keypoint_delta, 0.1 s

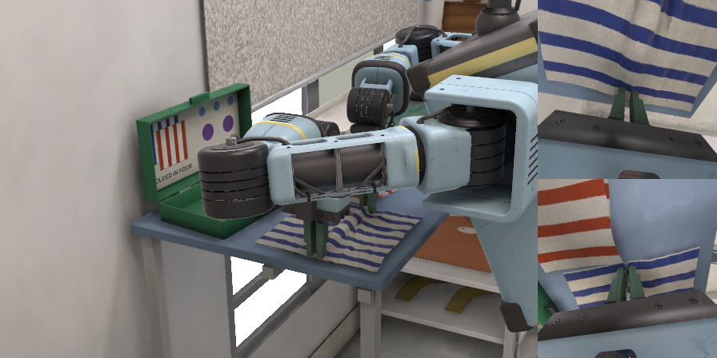R 172 655 1485, 0 100 1, 85 0 -52, 8. L 59 654 1296, 0 100 1, 86 0 -52, 9. Base. Camera 668, -1 37 93, 100 4 0

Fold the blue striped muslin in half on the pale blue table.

R502502499504500498496500503 L501503499495500502503500497 B500500500
